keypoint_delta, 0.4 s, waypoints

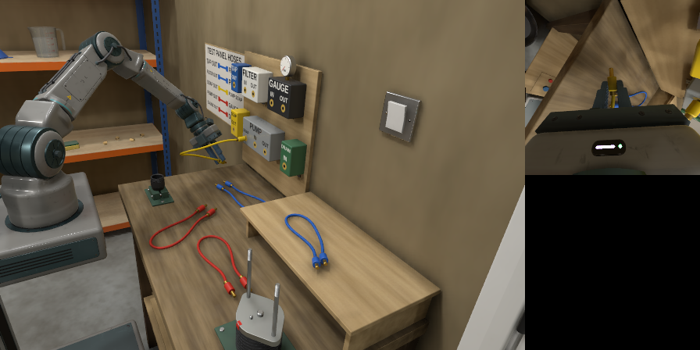R -138 522 1215, 57 78 -26, 77 -61 -15, 15. Camera 582, 2 43 90, 100 -5 0

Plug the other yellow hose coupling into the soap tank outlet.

R474419477508501551478526536
